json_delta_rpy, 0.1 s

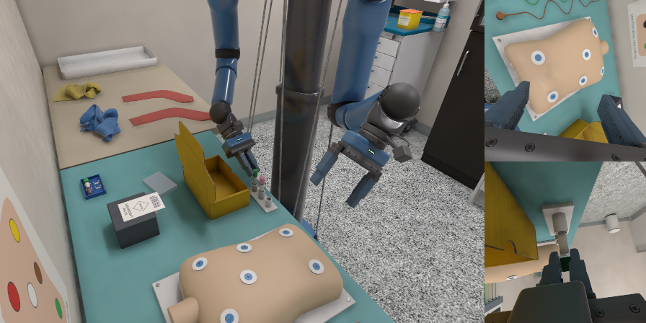R 247 -7 81, 33 73 -59, -91 42 0, 15. L 426 279 255, 56 -31 -77, 35 -76 55, 94. Base. Camera 982 354 706, -71 -39 -58, -48 88 0

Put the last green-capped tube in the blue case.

{"right": {"position": {"x": 0.3, "y": -0.4, "z": 5.9}, "grip": 0.12}}
